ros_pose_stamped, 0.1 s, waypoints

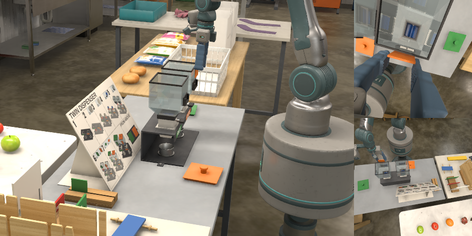R 487 -156 317, 3 1 -100, 17 -99 0, 53. Base. Camera -145 1697 888, 34 -86 -38, -92 -38 4
pose: {position: {x: 0.4872, y: -0.1562, z: 0.3174}, orientation: {x: -0.996, y: -0.084, z: -0.018, w: 0.002}}
gripper: {position: 0.0534}
base: {forward: 0.0000, left: 0.0000, turn_left: 0.000}

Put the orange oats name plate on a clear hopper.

pose: {position: {x: 0.4891, y: -0.1583, z: 0.3109}, orientation: {x: -0.996, y: -0.084, z: -0.019, w: 0.000}}
gripper: {position: 0.0441}
base: {forward: 0.0006, left: -0.0009, turn_left: 0.000}
